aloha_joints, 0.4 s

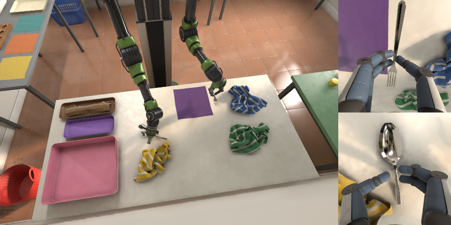R joints -17 34 30 -40 -44 -117, 639 -107 8, -8 -7 -99, -92 39 4, 16, tips 0 -17 129, 12 16 131, -12 16 131. L joints 15 -9 100 -37 -79 -102, 407 370 77, 5 -3 -100, 2 100 -3, 3, tips 0 10 144, 12 -10 146, -12 -10 146. Torso joints 765. Base. Camera 994 -20 1057, -44 4 -90, 13 99 -1
[0.265, -0.152, 1.752, -0.638, -1.380, -1.785, 0.03, 0.000, 0.010, 0.144, 0.012, -0.010, 0.146, -0.012, -0.010, 0.146, -0.298, 0.591, 0.531, -0.703, -0.761, -2.047, 0.13, 0.000, -0.017, 0.129, 0.012, 0.016, 0.131, -0.012, 0.016, 0.131, 0.765, 0.000, 0.000, 0.000]

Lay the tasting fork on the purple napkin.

[0.265, -0.153, 1.753, -0.638, -1.380, -1.785, 0.00, 0.000, 0.006, 0.142, 0.012, -0.005, 0.144, -0.012, -0.005, 0.144, -0.300, 0.658, 0.399, -0.736, -0.738, -2.007, 0.13, 0.000, -0.017, 0.129, 0.012, 0.016, 0.130, -0.012, 0.016, 0.130, 0.765, 0.000, 0.000, 0.000]
